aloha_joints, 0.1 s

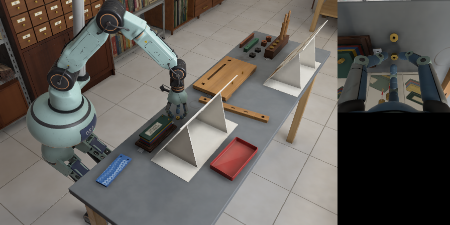R joints -16 26 103 -4 41 -24, 452 139 29, 0 0 -100, 74 68 0, 29, tips 0 -23 146, 19 11 146, -20 12 147. Torso joints 195. Base. Camera 812 -952 1004, -27 72 -64, 94 34 -1
[-0.283, 0.462, 1.790, -0.070, 0.714, -0.411, 0.21, 0.000, -0.023, 0.146, 0.019, 0.011, 0.146, -0.020, 0.012, 0.147, 0.195, 0.000, 0.000, 0.000]

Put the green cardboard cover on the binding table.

[-0.284, 0.395, 1.776, -0.065, 0.795, -0.365, 0.19, 0.000, -0.023, 0.147, 0.019, 0.011, 0.147, -0.019, 0.011, 0.147, 0.195, 0.000, 0.000, 0.000]
